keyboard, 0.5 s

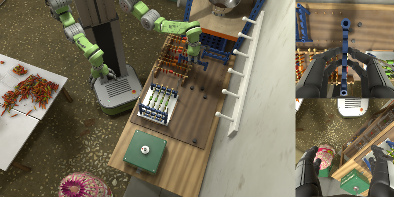R -267 1118 689, 0 100 0, 92 0 38, 126, tips 18 -74 147, 18 74 147, -18 74 147, -18 -74 147. L 285 1131 844, 20 98 -8, -37 0 -93, 6, tips 18 11 146, 18 -11 146, -18 -11 146, -18 11 146. Base. Camera 1373, -1 89 46, 100 1 0

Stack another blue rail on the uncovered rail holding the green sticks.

L> a106 r50 s57 x6
